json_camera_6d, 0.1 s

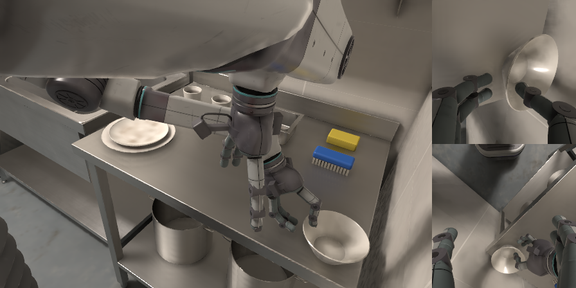R 43 70 481, -5 83 56, -22 -55 80, 126, tips 0 -75 146, 12 74 147, -12 74 147. L 194 175 657, 47 85 24, 75 -25 -62, 31, tips 0 24 145, 12 -24 146, -12 -24 146. Camera 560, 5 -83 -56
{"right": {"position": [0.043, 0.070, 0.481], "rotation": [-0.975, 0.080, -0.210, -0.218, -0.554, 0.803], "gripper": 0.126, "thumb": [0.000, -0.075, 0.146], "index": [0.012, 0.074, 0.147], "middle": [-0.012, 0.074, 0.147]}, "left": {"position": [0.194, 0.175, 0.657], "rotation": [0.463, -0.472, 0.751, 0.749, -0.245, -0.616], "gripper": 0.031, "thumb": [0.000, 0.024, 0.145], "index": [0.012, -0.024, 0.146], "middle": [-0.012, -0.024, 0.146]}}

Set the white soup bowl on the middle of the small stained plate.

{"right": {"position": [0.043, 0.070, 0.481], "rotation": [-0.975, 0.081, -0.209, -0.218, -0.555, 0.803], "gripper": 0.126, "thumb": [0.000, -0.075, 0.146], "index": [0.012, 0.074, 0.147], "middle": [-0.012, 0.074, 0.147]}, "left": {"position": [0.200, 0.186, 0.660], "rotation": [0.462, -0.475, 0.749, 0.748, -0.246, -0.616], "gripper": 0.031, "thumb": [0.000, 0.024, 0.145], "index": [0.012, -0.024, 0.146], "middle": [-0.012, -0.024, 0.146]}}
